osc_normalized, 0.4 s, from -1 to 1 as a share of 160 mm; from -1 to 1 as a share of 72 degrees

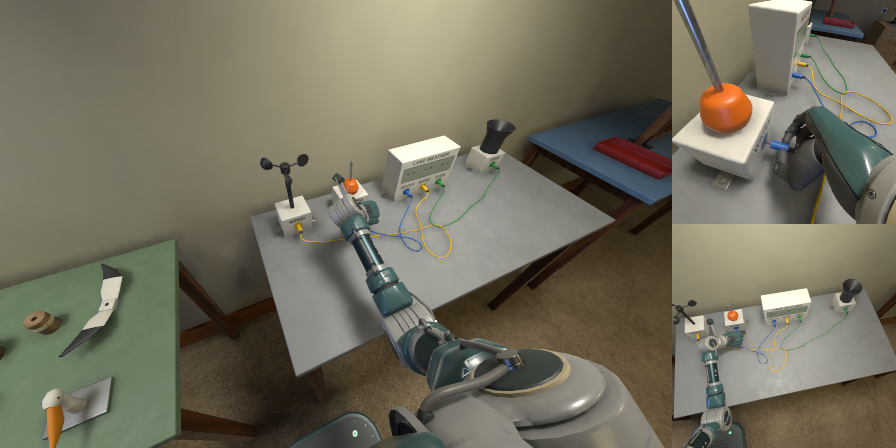R 637 -351 30, 51 -1 -86, -4 -100 -1, 2, tips 18 34 107, 19 56 108, 7 45 64, -10 43 56, -22 41 51. Base. Head -24 48. Camera 126 -35 647, 61 -27 -74, -41 -91 0

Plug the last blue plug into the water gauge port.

[0.019, 0.003, 0.000, 0.000, 0.000, 0.000, 1.00, 0.000, 0.000, 0.000, 0.000, 0.000, 0.000, 0.000, 0.000, 0.000, 0.000, 0.000, 0.000, 0.000, 0.000, 0.000, 0.000, 0.000, 0.000, 0.000, 0.000]
